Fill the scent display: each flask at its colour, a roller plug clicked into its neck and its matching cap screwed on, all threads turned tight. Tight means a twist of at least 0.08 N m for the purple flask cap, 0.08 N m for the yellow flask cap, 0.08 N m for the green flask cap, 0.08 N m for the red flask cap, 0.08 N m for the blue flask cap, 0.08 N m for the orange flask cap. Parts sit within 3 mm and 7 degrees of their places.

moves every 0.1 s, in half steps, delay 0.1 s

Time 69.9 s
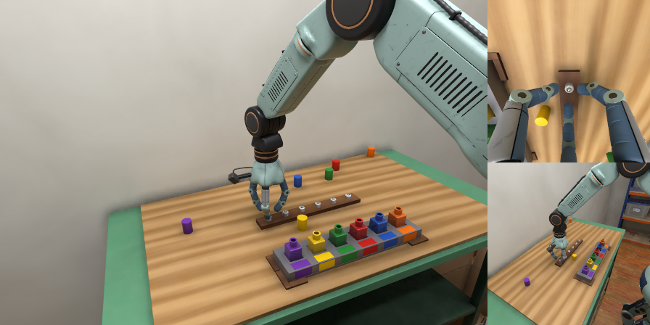C524 R515612426501600500519500598032t500476647i520511646m479512646e551493372

R500508500t500504499i496498499m504498499
R500510500t500505499i494497498m506497498
R500510500t500506498i492496497m508496497
R500510500t500505498i493496497m507496497
R500510500t500496502i506503503m495503503
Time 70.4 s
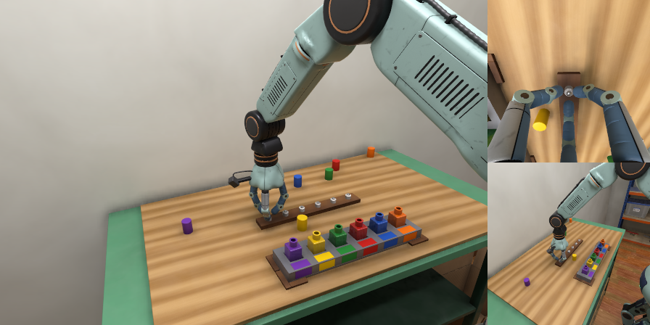C524 R515615426501600500519500598014t500483644i512507643m488507643e551494373

R500510500
R500510500
R500510500
R500508500t500499500
R500500500
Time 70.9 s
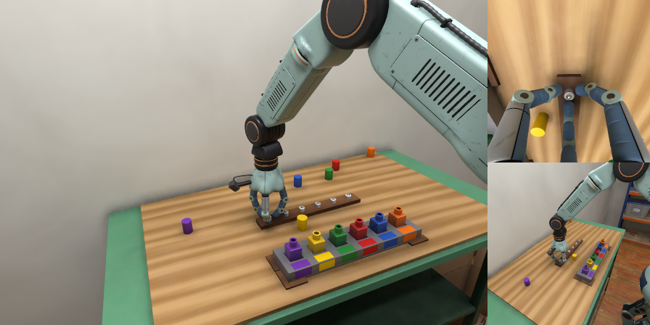C524 R515617426501600500519500598026t500479646i518510647m482511647e550495373

Ri501501500
hold
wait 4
R500498500
hold
Rm499500500
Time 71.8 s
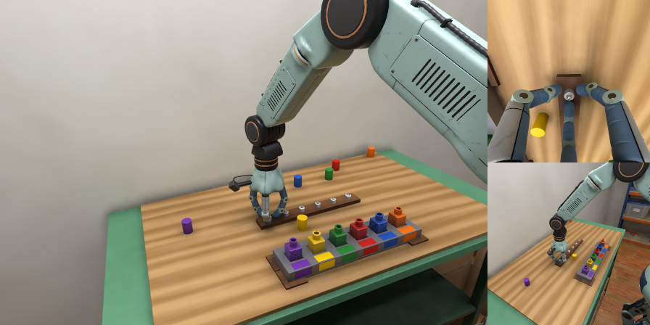C524 R515617426501600500519500598027t500478646i519511647m482511647e550495373

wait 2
Rt500505500i496497500m505497500
hold
Rt500505500i496497500
Rt500505500i495498500m505497500
Rt500505500i495498500m505497500
